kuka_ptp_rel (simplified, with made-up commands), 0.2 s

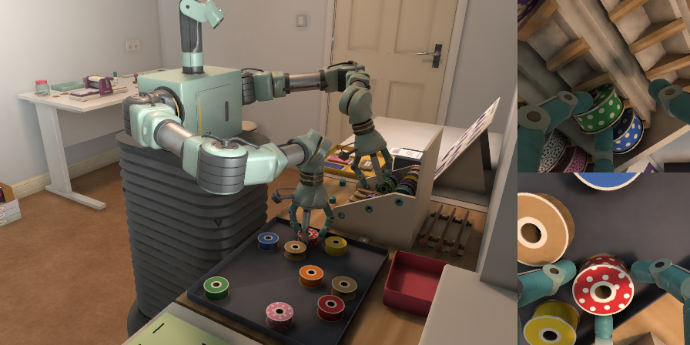R joints 87 23 -95 106 117 -102 8, 456 -60 27, 0 0 -100, -29 96 0, 57, tips 0 -37 147, 31 18 146, -32 18 146. L joints 98 39 -98 110 104 -102 102, 553 197 115, 37 11 -92, -93 6 -37, 46, tips 0 53 147, 20 -9 149, -16 -9 148. Torso joints 231. Base. Camera 862 -910 594, -51 77 -39, 83 55 1

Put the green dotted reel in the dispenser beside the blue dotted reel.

R: GRIP(57.3)
L: GRIP(47.3)
L: SET_index({index_x 2.7, index_y -0.5, index_z 1.0})
L: SET_middle({middle_x -5.2, middle_y -1.5, middle_z 1.3})
